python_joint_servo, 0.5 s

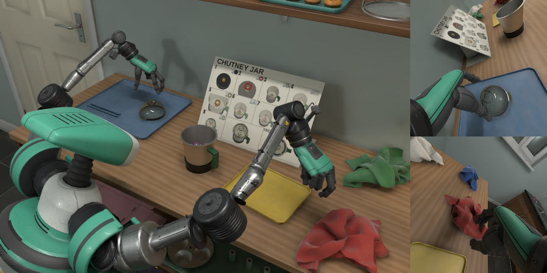R joints 158 42 -115 64 76 -113 93, 642 -429 150, 0 0 -100, 4 -100 0, 39, tips 15 20 124, 24 74 125, 7 74 126, -10 40 66, -22 39 59. L joints 139 59 -81 64 114 -93 -39, 632 367 127, -2 0 -100, -60 80 1, 85, tips 15 3 125, 23 -96 127, 6 -100 126, -10 -40 65, -21 -39 59. Torso joints 37. Base. Camera -91 -828 878, 53 62 -58, 76 -65 0
right.servo_j([2.761, 0.741, -2.011, 1.117, 1.327, -1.973, 1.616])
right.gripper.move(0.039)
right.move_thumb(0.015, 0.020, 0.124)
right.move_index(0.024, 0.074, 0.125)
right.move_middle(0.007, 0.074, 0.126)
right.move_ring(-0.010, 0.040, 0.066)
right.move_little(-0.022, 0.039, 0.059)
left.servo_j([2.418, 1.032, -1.418, 1.120, 1.998, -1.629, -0.687])
left.gripper.move(0.085)
left.move_thumb(0.015, 0.003, 0.125)
left.move_index(0.023, -0.096, 0.127)
left.move_middle(0.006, -0.100, 0.126)
left.move_ring(-0.010, -0.040, 0.065)
left.move_little(-0.021, -0.039, 0.059)
torso.move(0.037)
base.move(0.000, 0.000, 0.000)

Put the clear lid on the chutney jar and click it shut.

right.move_middle(0.007, 0.073, 0.126)
left.servo_j([2.408, 1.039, -1.419, 1.130, 1.991, -1.612, -0.674])
left.gripper.move(0.079)
left.move_thumb(0.015, 0.001, 0.124)
left.move_index(0.024, -0.092, 0.125)
left.move_middle(0.006, -0.092, 0.126)
left.move_ring(-0.010, -0.040, 0.067)
left.move_little(-0.021, -0.039, 0.060)
